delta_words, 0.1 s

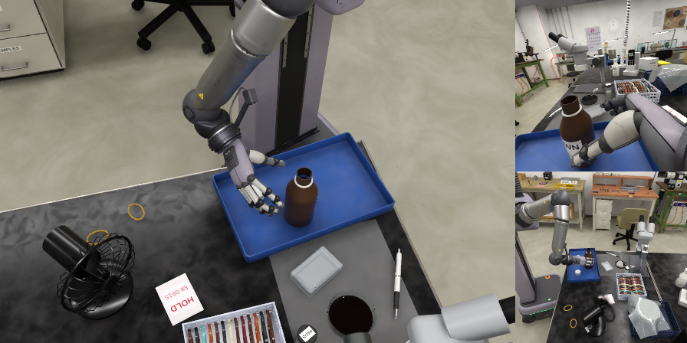R 45 769 512, 82 56 -10, -9 -4 -99, 81, tips 13 -11 103, 17 86 105, 4 90 105, -11 90 102. Camera 880, 1 82 58, 100 -1 0

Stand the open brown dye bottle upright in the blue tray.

R left 24 up 39 away 3 tipaway 0t500500500i500504499m500500500r500500500
